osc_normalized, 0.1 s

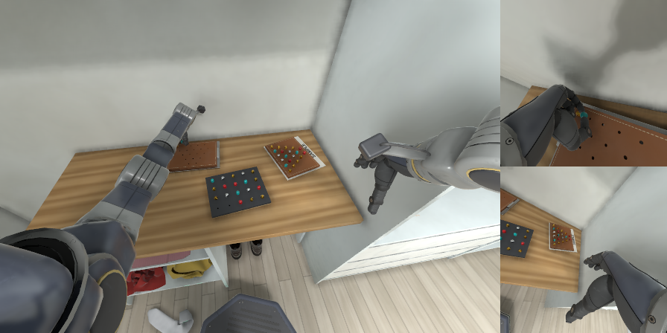R 390 -181 297, 0 0 -100, 100 2 0, 96, tips 15 -12 123, 21 106 124, 4 106 125, -13 107 122, -28 104 102. L 693 453 34, 0 0 -100, -41 -91 0, 2, tips 18 -34 106, 18 -57 108, 7 -45 63, -10 -43 55, -22 -42 51. Base. Camera 111 15 620, 65 13 -75, 19 -98 0

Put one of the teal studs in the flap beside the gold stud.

[0.000, 0.000, 0.000, 0.000, 0.000, 0.000, -1.00, 0.000, 0.000, 0.000, 0.000, 0.000, 0.000, 0.000, 0.000, 0.000, 0.000, 0.000, 0.000, 0.000, 0.000, 0.000, -0.003, -0.002, -0.027, 0.000, 0.000, 0.000, 1.00, 0.000, 0.000, 0.000, 0.000, 0.000, 0.000, 0.000, 0.000, 0.000, 0.000, 0.000, 0.000, 0.000, 0.000, 0.000, 0.000, 0.000, 0.000]
